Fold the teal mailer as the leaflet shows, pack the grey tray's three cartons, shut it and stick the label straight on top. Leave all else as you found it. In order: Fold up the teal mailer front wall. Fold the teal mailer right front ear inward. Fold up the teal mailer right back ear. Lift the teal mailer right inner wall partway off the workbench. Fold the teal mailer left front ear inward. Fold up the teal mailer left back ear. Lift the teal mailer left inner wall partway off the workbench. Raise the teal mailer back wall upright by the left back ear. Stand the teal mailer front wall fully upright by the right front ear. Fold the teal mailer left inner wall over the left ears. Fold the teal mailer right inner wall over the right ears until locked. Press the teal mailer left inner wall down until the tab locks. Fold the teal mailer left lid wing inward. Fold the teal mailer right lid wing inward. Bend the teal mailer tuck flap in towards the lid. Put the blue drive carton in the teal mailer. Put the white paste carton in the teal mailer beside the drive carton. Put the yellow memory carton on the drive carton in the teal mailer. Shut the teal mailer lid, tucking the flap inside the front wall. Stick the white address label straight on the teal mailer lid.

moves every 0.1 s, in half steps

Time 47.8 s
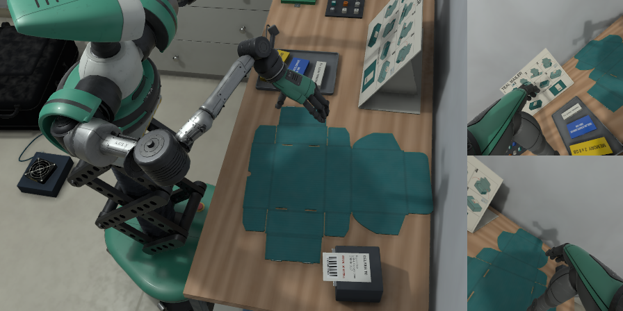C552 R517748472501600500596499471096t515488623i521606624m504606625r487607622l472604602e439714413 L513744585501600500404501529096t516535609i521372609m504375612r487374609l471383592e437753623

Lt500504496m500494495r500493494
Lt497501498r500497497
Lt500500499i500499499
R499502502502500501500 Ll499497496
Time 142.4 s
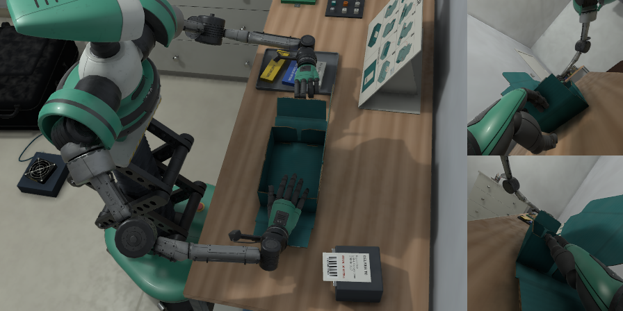C552 R499821441509585551532449580029t556604574i527643597m504653602r483645598l460623585e411774401 L521806524497565424514575564051t515487624i524420625m506420625r490460566l479461559e449781596

Rt501499502 L485486421e492526469
L485490419e496518478
Rl500498503 L486494429512498499500e500504494
L489496443526498495500e506490509
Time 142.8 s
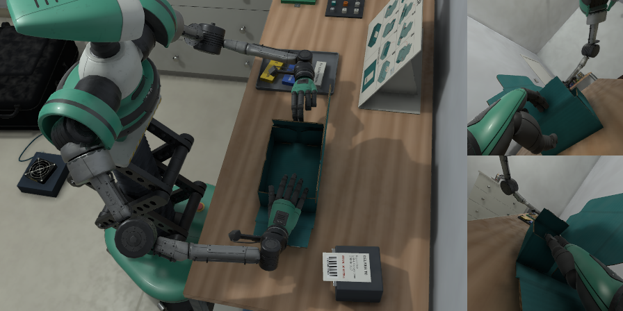C552 R499821441509585551532449580029t555604575i527643597m504653602r483645598l461624584e411774401 L517803508497561421513579560051t515487624i523421625m507419625r490460566l479461559e449784591

Rl499497503 L493498458533500491500
Rt502499501l499496505 L493504465535500491500
L494504469537500492500
Rt502499500l499496505 L494506470537498492500
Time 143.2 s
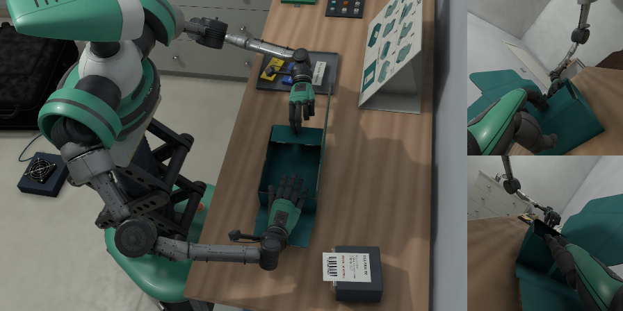C552 R499821441509585551531449580030t555604575i527643597m504653602r483645598l461624585e411774401 L516803501501579438517561577052t515487624i523419625m507419625r490460566l479461559e452780594

Rl498496504 L497508474534498489500
Rt503499500 L498512478534498487500
Rl498497503 L501518481531496484500i501500500
L504522484526494481500
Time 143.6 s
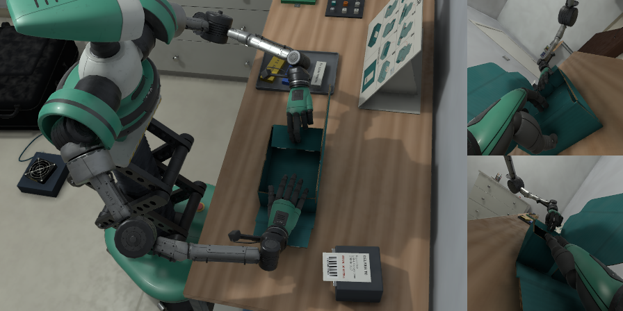C552 R499821441509586551531449580029t555604574i527643597m504653602r483645598l460623586e411774401 L515805498508590456520541589052t515487624i524419625m507419625r490460566l479461559e456775595

Rl499497502 L504518491517494485500
Rt503498501 L503508495
hold
Rl499496503 Li499501500
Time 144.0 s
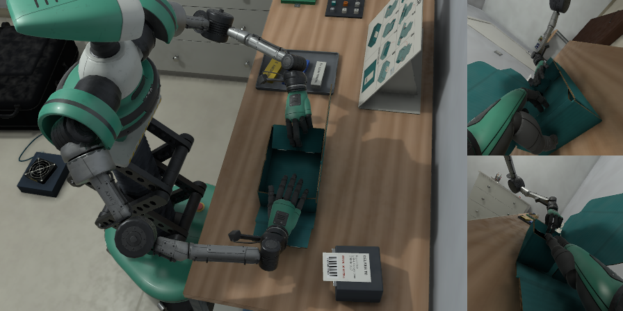C552 R499821441509586551532449580029t556604573i527643597m504653602r483645598l460621586e411774401 L516808497518592466520531593054t515488624i525419625m507419625r490460566l479461559e457775595

Rt503498502l499497503 Li499500500m500501500
Rl499498502 L502504501496500499500t500499500m500505500
Rt502498502 L505506503489498499500
Rt502498502 L508508506487498497500m500501500
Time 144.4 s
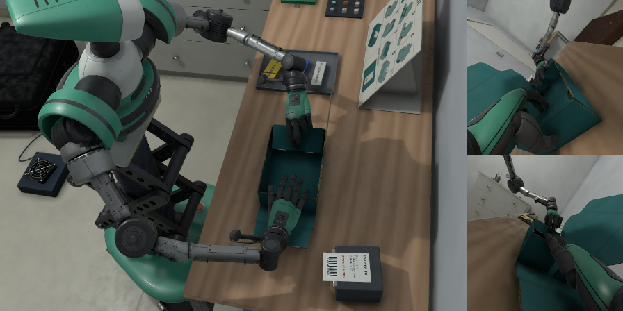C552 R499821441508586551532449580029t556604574i527643597m504653602r483645598l460621586e411774401 L516808497518591463520533592053t515488624i524419625m507422625r490460566l479461559e456775596

Rl500499502 L508508508485498498500t500495500i500502500m500501500r500500499
L508508508485498498500t500491500i500504500m500502500r500500497l500500498
L508508506485496498500
L508508506487496497500i499505500m500504499r500500497l501500497e486508504
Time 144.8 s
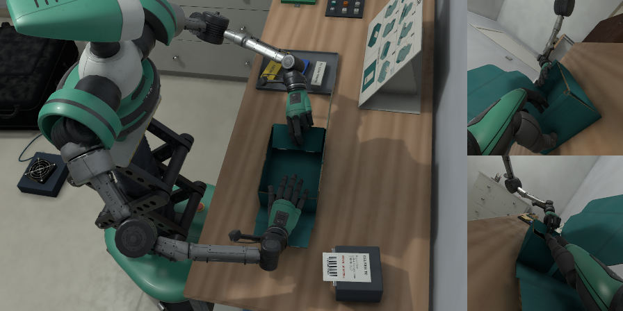C552 R499821441509586551532449580029t556604574i527643597m504653602r483645598l460622585e411774401 L517809498521587454519542589048t515484624i524420625m507422625r490460564l478461558e452778597

Rt501498502l501498503 L510508506485496498500i499505500r500500497e486508504
L510508506485498498500m499504499l501499498e485514500
L510510506485498498500t500494499i500505499m499504499r500499498l500499498e484518496
Rt502498502l500498503 L510508506485496498500
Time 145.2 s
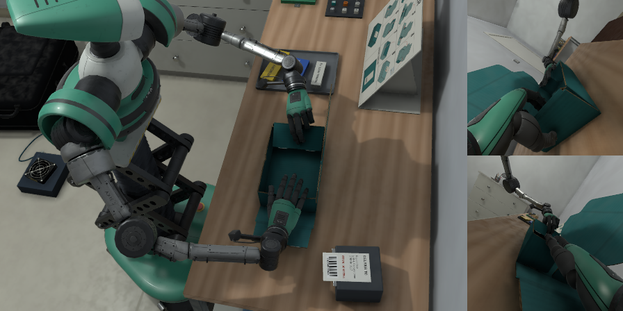C552 R499821441509586551532449580029t555604574i527643597m504653602r483645598l461623585e411774401 L518810499523581447518550585043t515482624i524423625m506425625r490460561l479460555e449780597

Rt501498502 L510508506484496496500i500505500m500504500
Rl499498502 L509516504t499496500
L509524504498498499500i499505500
Rt503499501l499497504 L507532504504498499500
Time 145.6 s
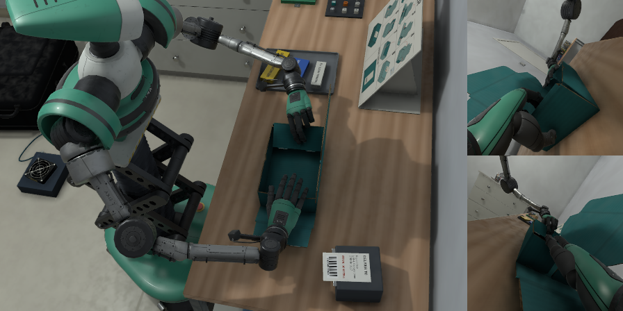C552 R499821441509585551532449580030t553603576i527643597m504653602r483645598l460624584e411774401 L519811500526577442519555581041t515479624i524423626m506425625r490459560l479460554e447782596

Rt504499500 L507540504506498500500
Rt502499500l500497503 L507542502515500500500t500497499i499504499m500504499
Rt504498500l500497502 L506542500527500499500r500501500
Rt504498500 L506540500535500499500t500497499
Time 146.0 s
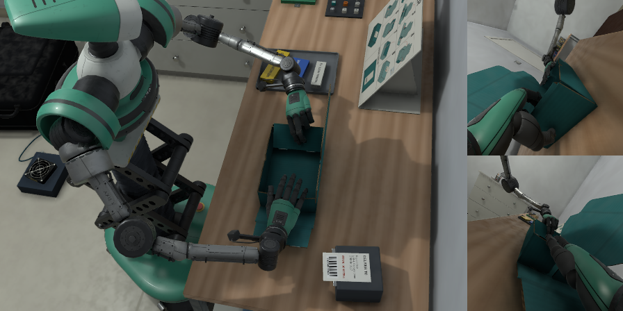C552 R499821441509586551532449580029t553604574i527643597m504653602r483645598l459622586e411774401 L519812500529581449521547586037t516477623i524424625m507426625r490457559l479460554e448780597

Rt505498500l501498502 L504538501537500499500t500495500i500506500m499505499r500502500l500500499
Rt506498501l501497503 L505538503527500501500t500495500m499505499r500501500l500499499
Rt506497501l501497503 L505538503514500505500t500494499i499506499m500506499r500501499l500499498
Lt500494499i499506499m500506499
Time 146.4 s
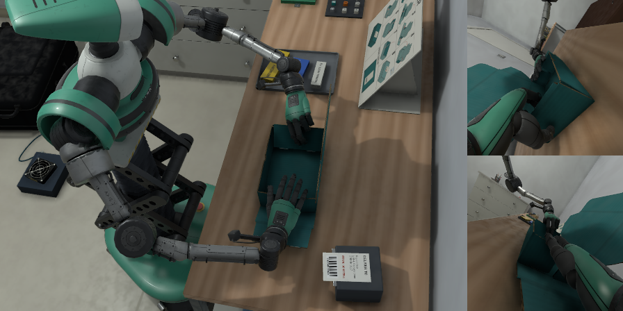C552 R499821441508586551532449580029t556604573i527643597m504653602r483645598l460621586e411774401 L520812500533587464522530593028t516472623i524428625m506430624r490456556l478459553e453776599

Rt502498502 Li499506499m500506499r500501500
Lt500495499l500499499
Rt501499503 L504532507504498507500t501490498i500507499m500506499
Rt503498502l500499502 L504520507508498506500t501489497m500506498r500502502l501500501
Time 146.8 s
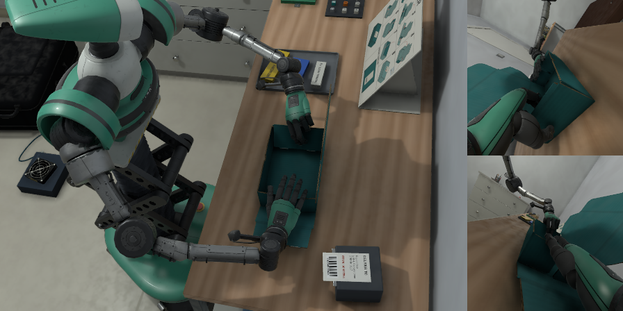C552 R499821441508586551532449580029t556604574i527643597m504653602r483645598l461621587e411774401 L520812500533588465521529593024t515471623i523431625m506432624r490456556l478458551e453775598

L504510507512500505500t501487497i499508499m500508498r500502503l501501502
Rt502497502 L504508507511500503500t501486496i499508498m499509498
Rl500499502 L504508507511500501500t501486496i499510498m499510497l500501502
Rt501498503 L505510505511500501500t502486495i499512497m499512496
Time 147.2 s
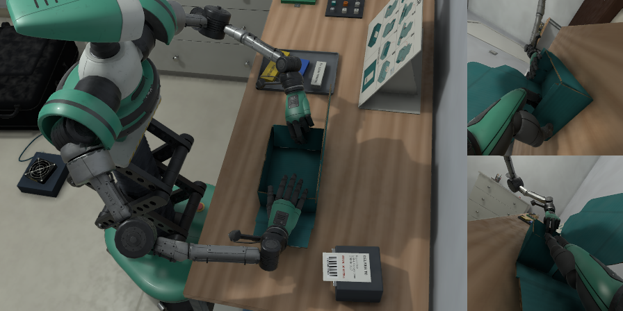C552 R499821441508586551532449580030t556603574i527643597m504653602r483645598l461622586e411774401 L520812501534590472522521595018t515466623i524432625m506433625r490457557l478459553e455774599

Rt505497502l499499501 L505510505509500502500t502485495i499513497m500513496
Rt504497502l499499501 L503508505509500502500t502484494m500513495l501500500
Rt500499502 L503508505509498502500t502483494i498513496m500513495
Rt501498502l499498502 Lt502483494i498513496m499513495
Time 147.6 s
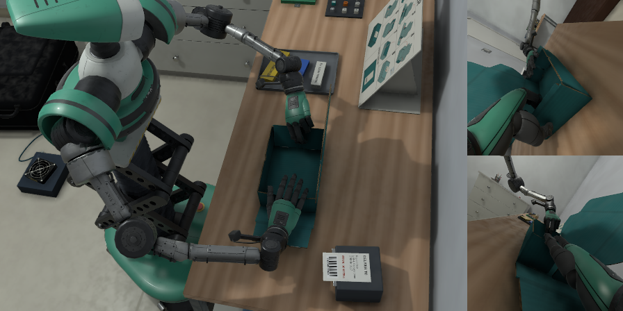C552 R499821440508585551532449580030t557603574i527643597m504653602r483645598l461624584e411774401 L520812501535591478521515596016t516465623i524434625m507435625r490458557l478460554e456773598

Rt501498502 Lt502482493i498514496m499514495
Rt500498502 Lt502481492m499514494r500500501
Rl499498502 Lt502480492m499515494l500500499
Rt499499503 Lt502479491i498515495
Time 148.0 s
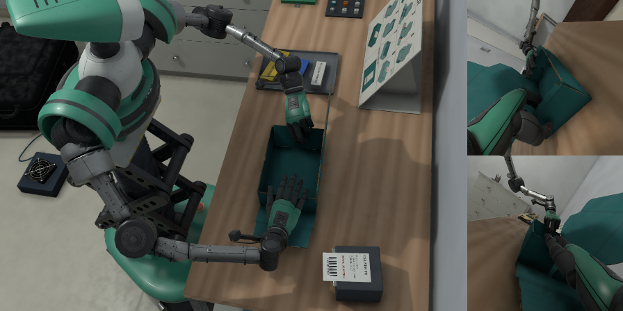C552 R499821440508586551532449580030t555603574i527643597m504653602r483645598l460623585e411774401 L520812501535591478521515597015t516465623i524434625m506435625r490458557l478460553e456773598

Rt500499503
Lt502477490i497516495m499516493
Rt499499502
Rt499498502l499499502 Lt503476489i497517494m499517492r499500500l501499499
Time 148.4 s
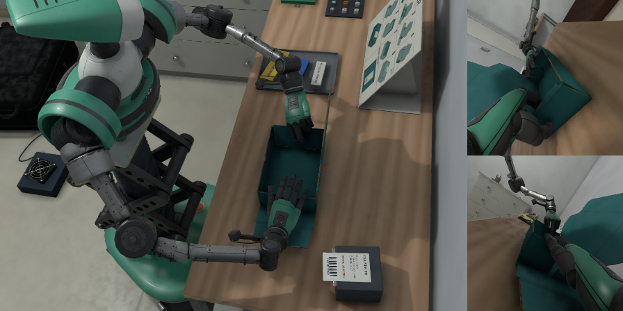C552 R499821441508585551532449580029t555604574i527643597m504653602r483645598l460623585e411774401 L520812501535591479521515597014t515465623i523435625m506436625r490457557l478460553e456773598

Lt503475488
Rt500498502 Lt503474488m500518492
Rt503498502l499496504 Lt503473487i498518493m500518491
Rt502499501l500495505 L503508505501500502500
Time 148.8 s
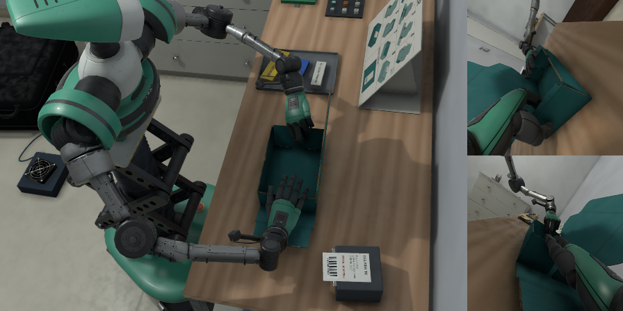C552 R499821440509585551532449580030t555603575i527643597m504653602r483645598l460624584e411774401 L520812501534591479521514597014t515464623i523435625m507436625r489457557l478459552e456773598

Rt497500502 Lt504471486i498519493m498519491r501500499l500500499
Rt500499502l499498501 Lt504470485
Rt500499502l499499501
Rt500499502
Rt499499502l500500501
Rl500499502
Rl500499502
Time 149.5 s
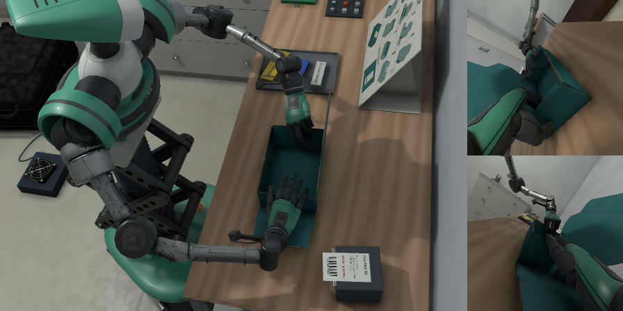C552 R499821441508585551532449580029t554604574i527643597m504653602r483645598l460624584e411774401 L520812501534592479522514597013t515464623i524436625m506436625r490456556l478459551e456773597

Rl500498502
Rl499499501
Rl500497504
Rl499497503
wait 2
Rt500500501
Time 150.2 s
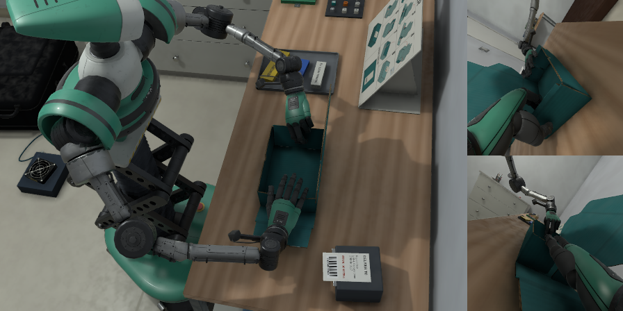C552 R499821441510585551531449580030t554604575i527643597m504653602r483645598l460623585e411774401 L520812501534592479522514597013t515464623i524436625m506436625r490456556l478459551e457773597

Rl499497503
Rt499500500l499498502
Rt497500500l500497502
Rt495501501l499498501
Rt498501501l500497502
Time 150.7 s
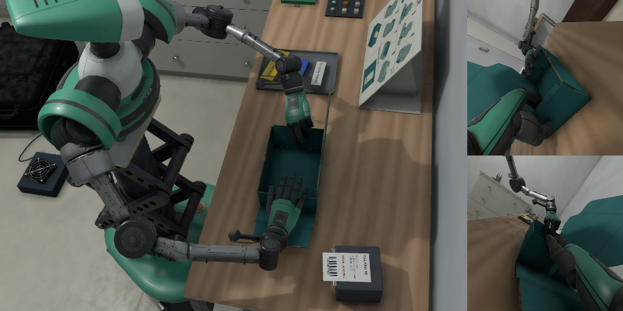C552 R499821441510586551531449580029t552604575i527643597m504653602r483645598l460623585e411774401 L520812501534592479522514597013t515464623i524436625m506436625r490456556l478459551e457773597

Rl499499500
Rt496501501l499498500
Rt498500500l499500498
Rl499500499 L503508505495500503500t502475489i498516494m500516492l500499500
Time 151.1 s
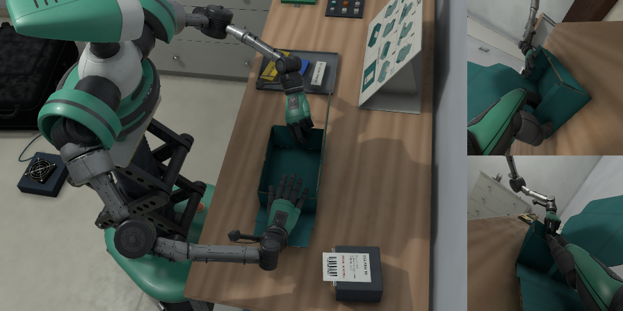C552 R499821441510586551531449580029t552605574i527643597m504653602r483645598l460624584e411774401 L520812501534592479522514597013t515464623i524436625m506436625r490456556l478459551e457773597

Rl499501497 L503506505483500505500t501482493i498512496m500513494
Rl500500497 L503504505471498508500t500487495i498510497m500510495
Rl500501497 L503504505465498509500t500490496i498508497m500509496
Rl500501496 L505502505463500510500t500491497i499506498m500508496e474522503
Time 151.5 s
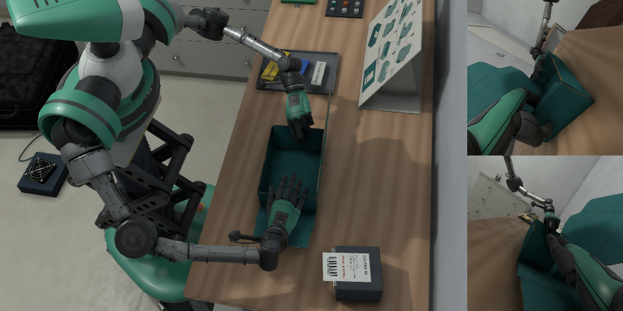C552 R499822441508586551532449580028t552605572i527643597m504653602r483645598l459625581e411774401 L520812501530587462521533592015t514467623i523437625m507436625r490456557l478458551e453775599

Rl500499501 L505502503463500510500t501492498i500505499m499507497
Rl501497505 L504500501463498508500t501492498i500503499m499506497
Rt499499503l501496507 L504500499463498508500t501493498
Rt499498504l500499501 L504504499467498507500i500502499
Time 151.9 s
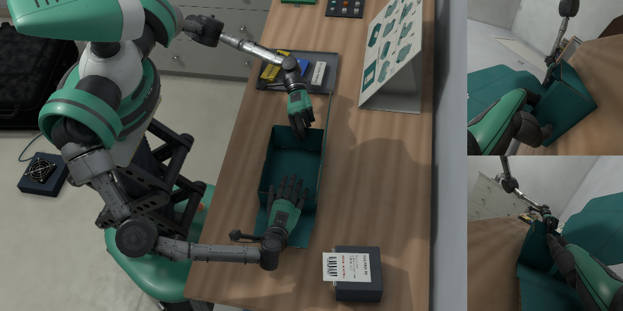C552 R499821441508586551532449580028t553605573i527643597m504653602r483645598l460624584e411774401 L520811500526577442518555582017t513469623i523437624m506436625r490457556l478458551e448781597

Rl500499501 L504514499
Rl500499502 L501524498496500501500t503493499
L501532498t504495500
L501536496508500500500i499503499
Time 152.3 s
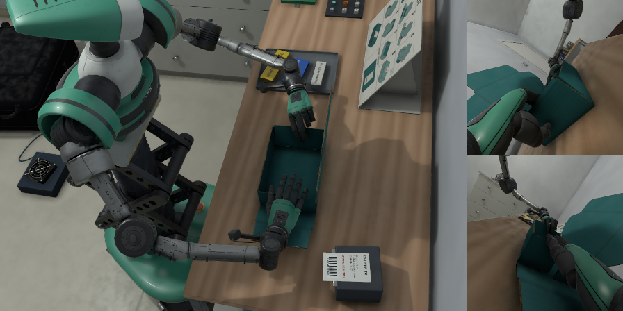C552 R499821441508586551532449580029t552605574i527643597m504653602r483645598l460624584e411774401 L520813501526575439518558579015t512464622i524435625m507433625r490457556l478458551e446784595

L500534494518500499500t503496500m499507498
L500530492526502497500
Rl501498503 L500526492529502499500
L499528490531502498500e527472507
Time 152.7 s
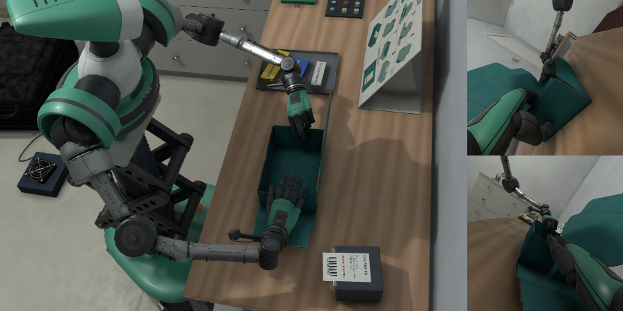C552 R499821441508586551532449580029t552605575i527643597m504653602r483645598l460624584e411774401 L520813502529581450519547586015t513463622i523434625m506432625r491458554l478458551e448780598

L499528490532502498500m500508498
Rl501496504 L497530490531502498500
Rl501496505 L497530490521502501500
Rl500497503 L497532490513502503500
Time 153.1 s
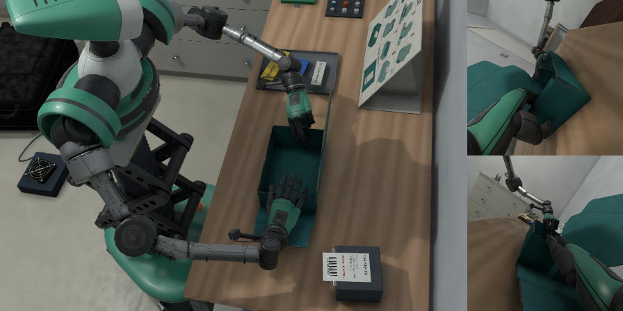C552 R499821441508586551532449580029t552604575i527643597m504653602r483645598l460623585e411774401 L521813502532587462520533592014t515462622i524434625m507432625r491459552l478458551e452775600

Rl500499501
Rt500500501l500498502
Rl500498502 L497530490t501498499i499506499m499509498
Rt499500500l500499501 L497520490515502502500t502486494i499512497m499514495r499499505l501501501
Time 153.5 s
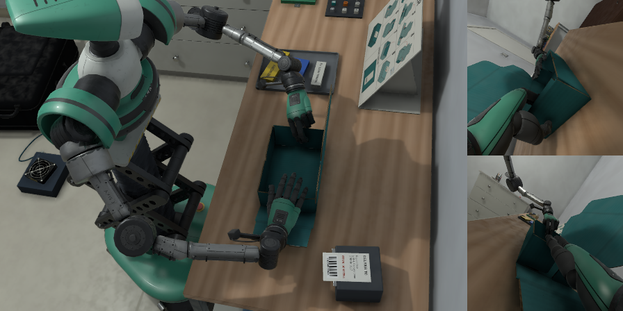C552 R499821441509586551531449580029t552604576i527643597m504653602r483645598l460623586e411774401 L521813502532587462520533592014t515462622i524434625m507432625r491459552l478458551e452775600

Rl500499500 L497504490521502501500t504474487i498519494m499521492
Rt498501500l500499500 L497500490521504501500t504474486i497520493m499522491
Rt497501500l499499500 L497502490518504499500t504474486i497521493m499523490r499498504
Rl499499499 L497504490516502500500m498522490l500499499
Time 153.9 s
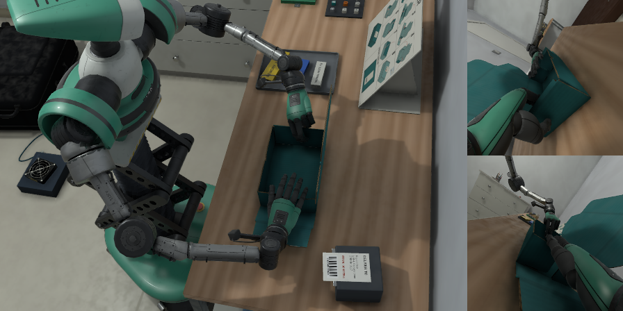C552 R499821441510586551531449580028t551605575i527643597m504653602r483645598l461623585e411774401 L521812502533590470520524595007t516458621i524436625m508435625r491460551l478459552e454773600

Rt498500500l499500499 L498506492516502500500
Rt498501500l499499499 L498506492516502500500t504474485r499497505
Rl499500498 L498508492516502498500
Rl498501497 L498508492514502498500
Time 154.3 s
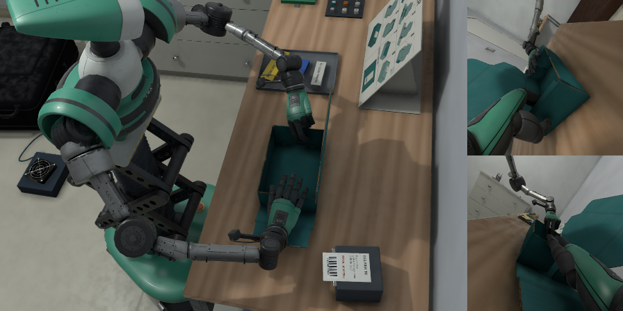C552 R499821441510586551531449580028t551606574i527643597m504653602r483645598l460624584e411774401 L521812502534591476520518596006t516457621i525436625m505435625r491459550l478458551e456771599

Rt500499500l498501497 Lt503475486i496520492
Rt501499500l498501496 Lt503476486
Rl499501496
Rl499501496
Rt500499501l499501496
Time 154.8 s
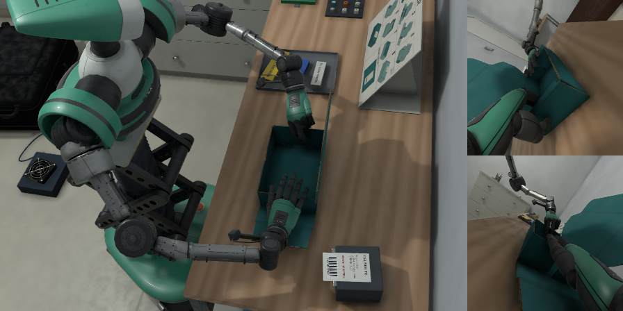C552 R499821441509586551532449580028t551606573i527643597m504653602r483645598l459626581e411774401 L521812502534591476520518596006t516457621i524436625m505435625r491459550l478458551e456771599

Rt500499502l499501495
Rl499501495
Rl499501496 Lt503476486
Rl501498504
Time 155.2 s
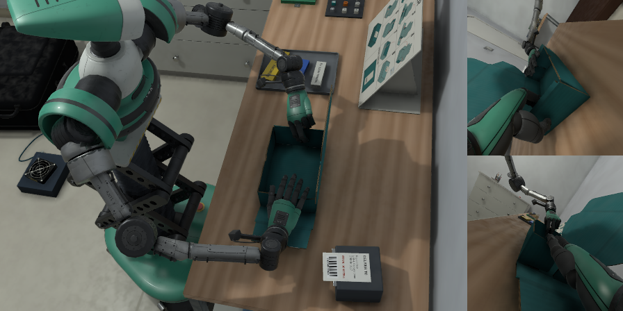C552 R499822441508586551532449580028t552606573i527643597m504653602r483645598l458628576e411774401 L521812502534591476520518596006t516457621i524436625m505435625r491459550l478458551e456771599

Rt499499503l502496508
Rl501497506
Rt499498504l501498504
Rl500499502
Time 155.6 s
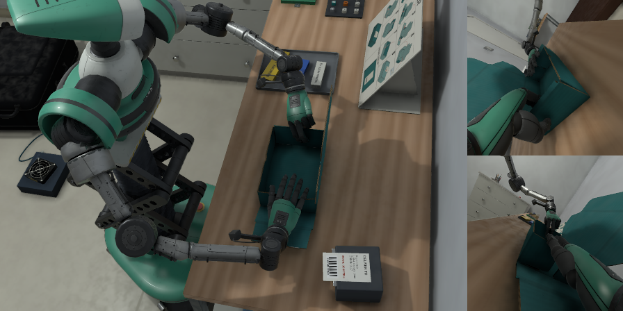C552 R499821441508586551532449580028t552605573i527643597m504653602r483645598l460625582e411774401 L521812502534591477520517596006t516457621i524436625m505435625r491459550l478458551e456771599

Rl501497504
Rl500498503 L498512494500504500500
Rl500498503 L500518494492504502500
Rl500497503 L500524494488504503500t502476486
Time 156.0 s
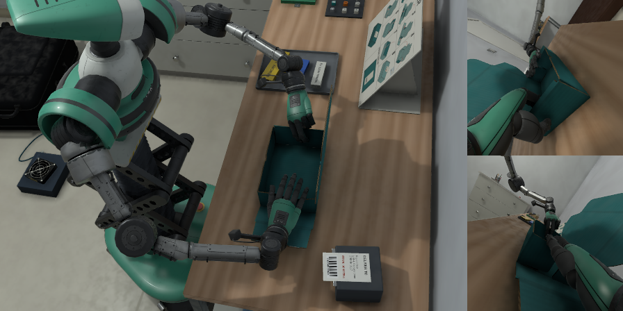C552 R499821441508586551532449580029t551605575i527643597m504653602r483645598l460625583e411774401 L521813502533590472521522595006t516457621i524436625m505435625r491459551l478458551e455772599

Rl501496504 L502528493489504505500t502481491i498515495m500517493r499499504
L502528493493502504500t501493497i499505499m500506498r500500501
L502530493497502505500t501500500i500499500m500499500r500500499
L502530493497502505500t501500500i500498500m499498500
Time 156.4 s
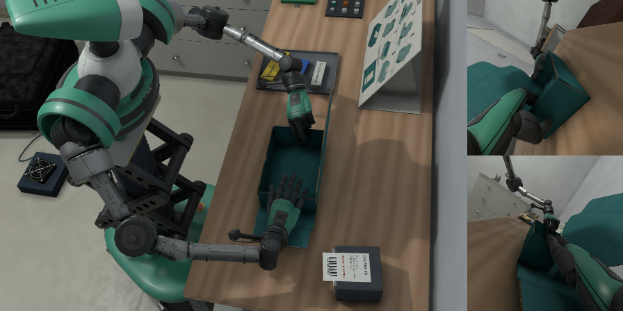C552 R499821441508586551532449580028t550605575i527643597m504653602r483645598l460622586e411774401 L521813502532587463522532592009t515459621i524436625m506435626r491458552l478458551e453775599

L503530495497502505500t501501500i500498500m499498500r500500499
L502526493495500505500i500499500
Lt501505501m500500499r500501502l500501501
Rt500499502l500500501 L500506492507502502500t500505501m501502499
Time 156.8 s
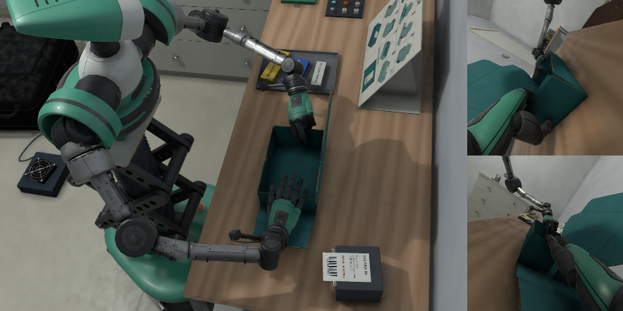C552 R499821441508586551532449580028t551605575i527643597m504653602r483645598l460622586e411774401 L521816502530586459521536591014t515461621i524432626m505431626r491459549l478458550e452777598

L500494492518502499500t500505501r499501504
L499486488522502496500t500504502i500503499m501503499r499500517l502502508
Rt499499501 L497484488522502496500t500497500i499506499m501506498r499499515l502502507
L495492489518502497500t501490498i499510498m500510497r499497510l501501503
